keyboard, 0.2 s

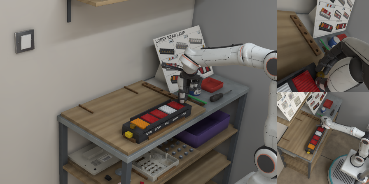R 272 876 1721, -1 100 1, 22 -1 97, 13, tips 20 50 176, 34 82 178, 8 86 178, -14 61 79, -31 59 72. Camera 969, 3 45 89, 100 -7 0

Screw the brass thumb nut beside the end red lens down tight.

> e1 x13
